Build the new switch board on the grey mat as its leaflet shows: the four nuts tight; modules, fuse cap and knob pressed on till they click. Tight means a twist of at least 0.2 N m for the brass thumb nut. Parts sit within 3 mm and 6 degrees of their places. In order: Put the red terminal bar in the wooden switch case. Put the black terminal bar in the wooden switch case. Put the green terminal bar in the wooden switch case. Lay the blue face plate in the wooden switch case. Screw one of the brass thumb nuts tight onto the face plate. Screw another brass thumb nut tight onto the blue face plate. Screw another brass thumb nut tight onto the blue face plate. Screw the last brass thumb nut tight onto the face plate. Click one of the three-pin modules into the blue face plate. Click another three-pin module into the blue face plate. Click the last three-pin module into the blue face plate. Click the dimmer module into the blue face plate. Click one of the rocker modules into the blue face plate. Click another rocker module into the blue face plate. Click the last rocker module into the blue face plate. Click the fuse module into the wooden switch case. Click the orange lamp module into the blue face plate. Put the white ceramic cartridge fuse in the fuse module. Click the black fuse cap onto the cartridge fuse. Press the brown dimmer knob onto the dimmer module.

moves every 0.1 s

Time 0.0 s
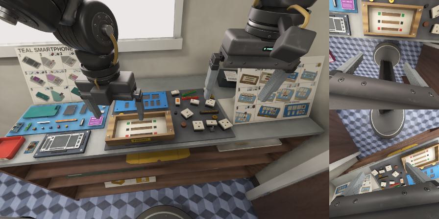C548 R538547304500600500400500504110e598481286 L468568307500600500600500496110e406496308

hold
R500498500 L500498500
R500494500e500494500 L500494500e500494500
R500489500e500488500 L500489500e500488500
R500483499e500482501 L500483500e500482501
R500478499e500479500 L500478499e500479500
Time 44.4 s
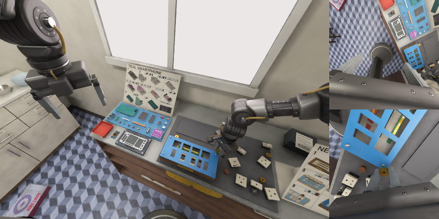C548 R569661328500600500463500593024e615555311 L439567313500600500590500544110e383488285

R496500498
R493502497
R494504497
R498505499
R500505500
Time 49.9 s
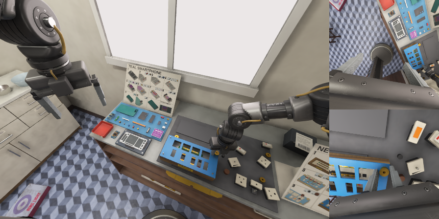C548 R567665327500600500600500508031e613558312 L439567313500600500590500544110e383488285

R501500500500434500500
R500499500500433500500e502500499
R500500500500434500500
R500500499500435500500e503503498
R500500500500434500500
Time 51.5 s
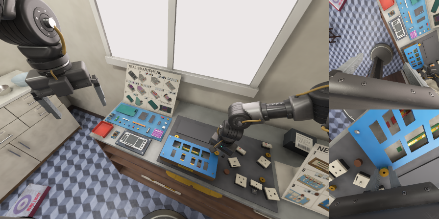C548 R568665327500600500425500566024e613557312 L439568313500600500590500544110e383488285

R500500500500550500500
R500500500500565500500
R500500500500566500500
R500500500500566500500
R500500500500566500500e505507496
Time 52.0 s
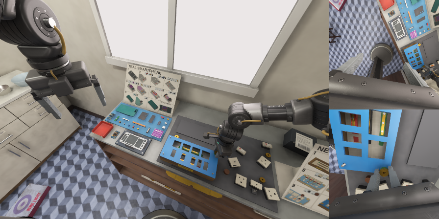C548 R568665327500600500502500600024e615562310 L439568313500600500590500544110e383488285

R500500500500566500500
R500500500500567500500
R500500500500566500500
R500500499500565500500
R500500499500566500500e502508497
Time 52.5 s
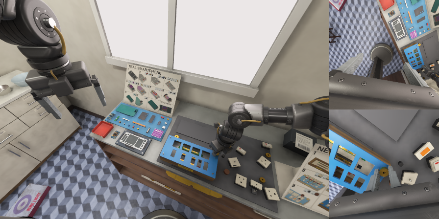C548 R568665327500600500595500531024e617567308 L439568313500600500590500544110e383488285

R500500499500566500500
R500500499500566500500
R499500499500566500500
R499500499500566500500
R499500500500566500500e500504499
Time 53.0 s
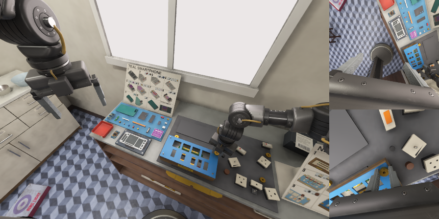C548 R568665327500600500569500428024e618571306 L439567313500600500590500544110e383488285

R499500500500566500500e498497502
R499500500500566500500
R499500500500566500500e500503499
R499500500500566500500e499499501
R499500500500566500500
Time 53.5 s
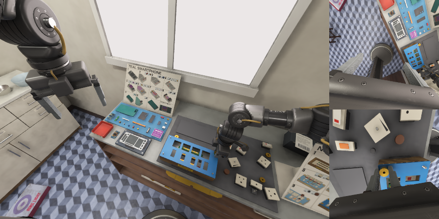C548 R568665327500600500465500406024e618571306 L439568313500600500590500544110e383488285

R499500500500566500500e499502500
R499500500500566500500e500497501
R499500500500564500500
R500500500500552500500e500500500
R500500500500536500514
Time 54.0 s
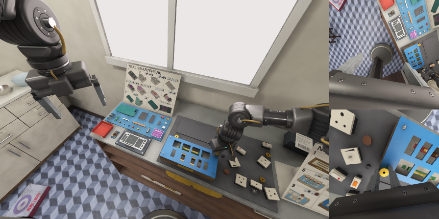C548 R568665327500600500401500484024e618571306 L439568313500600500590500544110e383488285

R500500500500519500507
hold
hold
R500500500500496500500
R500500500500475500500
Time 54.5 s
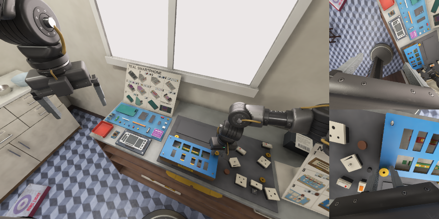C548 R568665327500600500400500501031e618572306 L439568313500600500590500544110e383488285

R500500500500452500500
R500500499500437500500e498490504
R500500500500434500500
R500499500500434500500
R500500500500434500500
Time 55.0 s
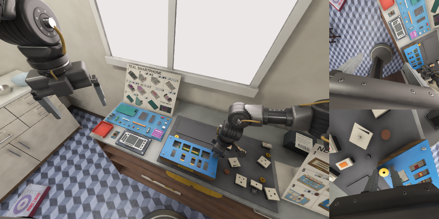C548 R568666327500600500435500424031e617568307 L439568313500600500590500544110e383488285

R500500500500433500500e497488505
R500500500500434500500
R500499500500434500500
R500499499500434500500
R500500500500434500500e497488504
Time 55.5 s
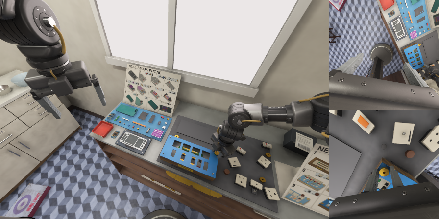C548 R568665327500600500550500413031e616563309 L439567313500600500590500544110e383488285

R500500500500433500500
R500500500500434500500
R500500500500435500500
R500500500500434500500e496489504
R500499500500434500500e498494502
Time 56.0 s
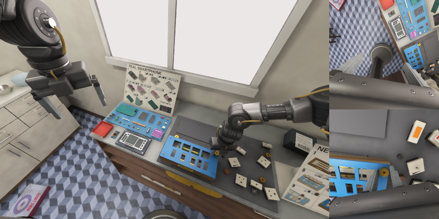C548 R568666327500600500600500507031e613559312 L439568313500600500590500544110e383488285

R500500499500433500500
R500500500500434500500e500500500
R500500500500434500500e501503499
R500500500500435500500
R500500500500434500500e502500499
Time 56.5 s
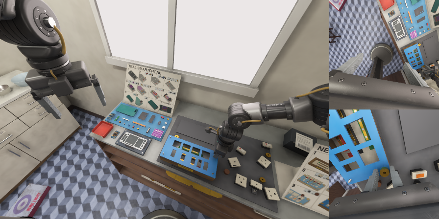C548 R568666327500600500537500593031e613558312 L439567313500600500590500544110e383488285

R500499500500436500500
R500500500499450500500
R500500500499467500484
R500500500500484500500
hold
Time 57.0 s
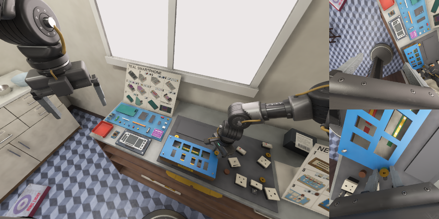C548 R568665327500600500464500593029e612557312 L439567313500600500590500544110e383488285

R500500500500499500500
R500500500
hold
hold
R500500500500500500490
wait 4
R500500500500525500500
